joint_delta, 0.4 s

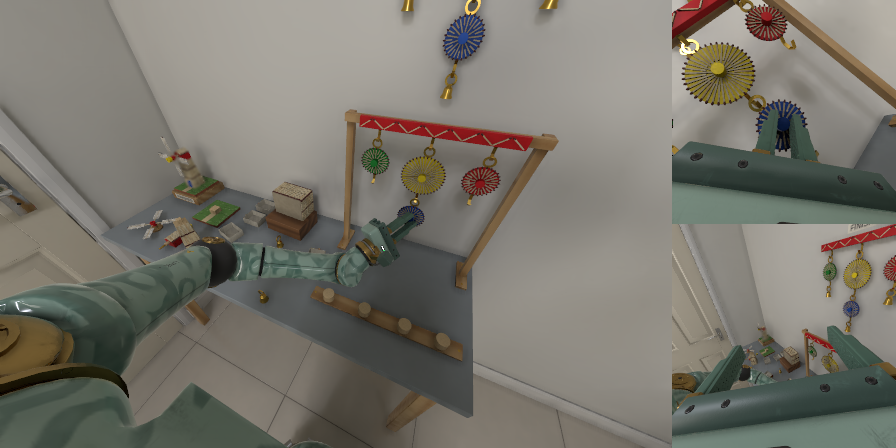R joints 101 49 -22 130 -110 81 10, 340 -114 665, 54 84 -8, 84 -53 9, 110. L joints 60 28 -87 81 -75 -51 -86, 625 39 203, 79 -53 32, 1 -49 -87, 17. Torso joints 322. Base. Head 24 42. Camera 149 34 585, 68 30 -67, 41 -91 0

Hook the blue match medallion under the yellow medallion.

L501485496462480496532496
